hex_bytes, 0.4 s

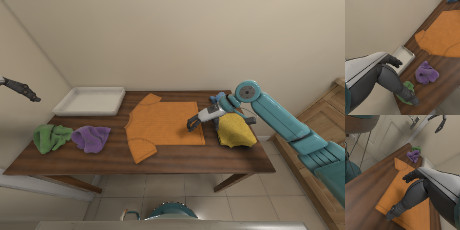R 135 421 288, 0 100 0, -100 0 0, 96, tips 15 -12 123, 21 106 124, 4 106 125. L -452 236 227, -3 99 -10, -13 -11 -99, 96, tips 15 12 123, 21 -106 124, 4 -106 125. Base. Head 0 49. Camera 1354, 0 75 66, 100 0 0

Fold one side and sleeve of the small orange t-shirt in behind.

800800800800800800000800800800800800800800800800B645E8BCB7BA7CCAB3000800800800800800800800800800800800800800800
